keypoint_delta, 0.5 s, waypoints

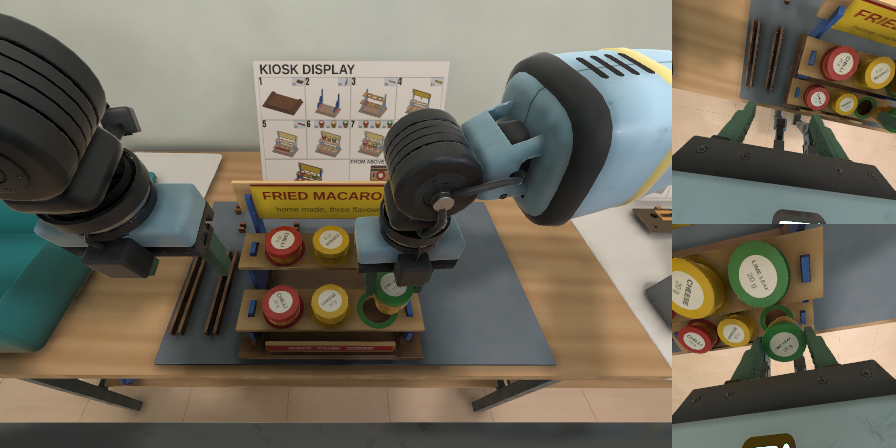R 79 365 197, 1 100 0, 100 -1 6, 55. L -172 284 178, 0 98 18, 100 0 0, 74. Base. Head 0 50. Camera 519, 0 77 64, 100 0 0

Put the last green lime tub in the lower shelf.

R489512501508500504489501495 L474496497 E500500
